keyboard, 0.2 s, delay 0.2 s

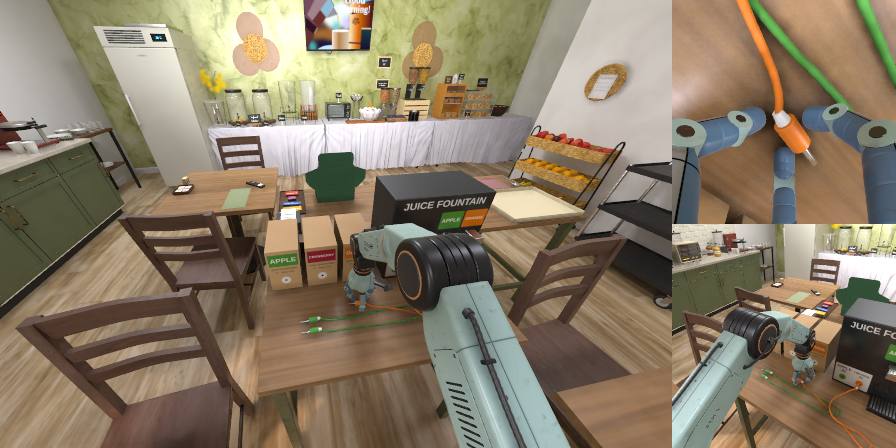R 86 679 511, 1 100 -3, -86 -1 -51, 33, tips 0 -25 146, 21 12 147, -21 13 147. Base. Camera 1496, 0 56 83, 100 0 0

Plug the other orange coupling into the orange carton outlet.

> f1 x16 thumb 0 4 0 index -3 -1 0 middle 3 -2 0
